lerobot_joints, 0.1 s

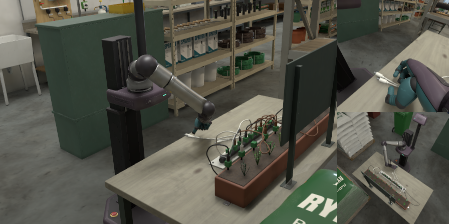R joints 37 72 49 98 -21 62 -83, 373 73 47, -40 -13 -91, -32 95 0, 15, tips 17 26 107, 17 68 108, 6 44 74, -10 40 66, -21 39 60. Torso joints 736. Base. Camera 1399 -1239 845, -63 68 -38, 75 66 -6
{"j1.pos": 36.7, "j2.pos": 72.1, "j3.pos": 49.3, "j4.pos": 97.8, "j5.pos": -21.2, "j6.pos": 61.6, "j7.pos": -83.4, "grip.pos": 16, "thumb_x.pos": 17.2, "thumb_y.pos": 25.9, "thumb_z.pos": 107.4, "index_x.pos": 17.1, "index_y.pos": 68.4, "index_z.pos": 108.2, "middle_x.pos": 6.3, "middle_y.pos": 43.5, "middle_z.pos": 74.0, "ring_x.pos": -9.8, "ring_y.pos": 40.3, "ring_z.pos": 65.9, "little_x.pos": -21.3, "little_y.pos": 38.8, "little_z.pos": 59.6, "t1.pos": 735.7, "forward.pos": 0.0, "left.pos": 0.0, "turn_left.pos": 0.0}

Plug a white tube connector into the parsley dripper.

{"j1.pos": 41.4, "j2.pos": 71.1, "j3.pos": 48.3, "j4.pos": 102.8, "j5.pos": -20.7, "j6.pos": 56.8, "j7.pos": -82.5, "grip.pos": 35, "thumb_x.pos": 15.7, "thumb_y.pos": 13.5, "thumb_z.pos": 109.0, "index_x.pos": 15.1, "index_y.pos": 80.3, "index_z.pos": 109.9, "middle_x.pos": 6.5, "middle_y.pos": 43.7, "middle_z.pos": 73.3, "ring_x.pos": -9.8, "ring_y.pos": 40.3, "ring_z.pos": 65.4, "little_x.pos": -20.5, "little_y.pos": 38.9, "little_z.pos": 59.0, "t1.pos": 735.7, "forward.pos": 0.1, "left.pos": 0.2, "turn_left.pos": 0.0}
